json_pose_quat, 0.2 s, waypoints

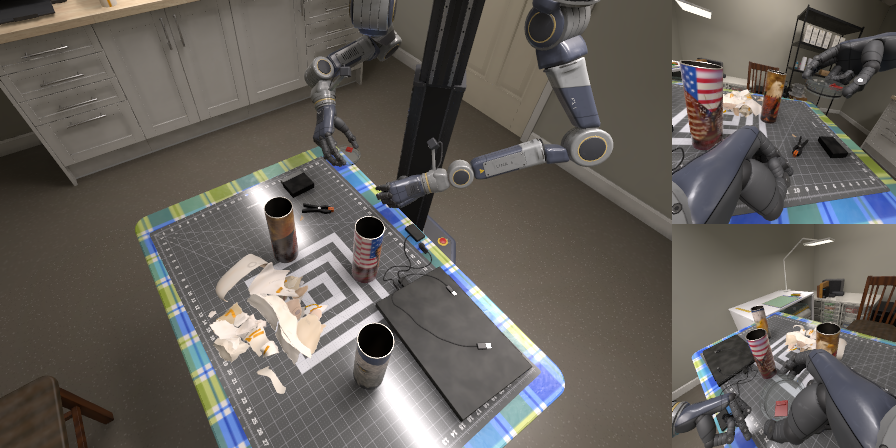R 264 -229 232, 21 67 -71, 96 -29 0, 66, tips 15 7 124, 24 88 125, 7 87 125, -10 41 62, -22 40 55. L 254 -130 102, -39 -68 -62, -80 58 -13, 0, tips 21 -44 80, 18 -46 124, 6 -44 74, -10 -40 66, -22 -39 59. Camera 1061 -92 909, -62 -13 -77, -21 98 0
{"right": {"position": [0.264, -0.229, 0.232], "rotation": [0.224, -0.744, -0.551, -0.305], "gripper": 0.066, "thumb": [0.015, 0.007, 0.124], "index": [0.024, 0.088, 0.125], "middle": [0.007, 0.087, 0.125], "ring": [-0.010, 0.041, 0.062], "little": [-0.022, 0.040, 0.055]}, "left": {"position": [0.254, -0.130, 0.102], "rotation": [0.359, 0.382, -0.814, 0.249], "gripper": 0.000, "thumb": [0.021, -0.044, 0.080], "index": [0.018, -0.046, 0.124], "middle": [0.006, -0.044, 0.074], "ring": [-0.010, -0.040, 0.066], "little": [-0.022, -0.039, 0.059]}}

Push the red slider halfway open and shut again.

{"right": {"position": [0.304, -0.220, 0.264], "rotation": [0.219, -0.750, -0.546, -0.302], "gripper": 0.051, "thumb": [0.016, 0.010, 0.124], "index": [0.023, 0.085, 0.125], "ring": [-0.010, 0.041, 0.061], "little": [-0.021, 0.040, 0.055]}, "left": {"rotation": [0.361, 0.381, -0.814, 0.247], "thumb": [0.021, -0.044, 0.081], "index": [0.017, -0.047, 0.124], "ring": [-0.010, -0.040, 0.067]}}
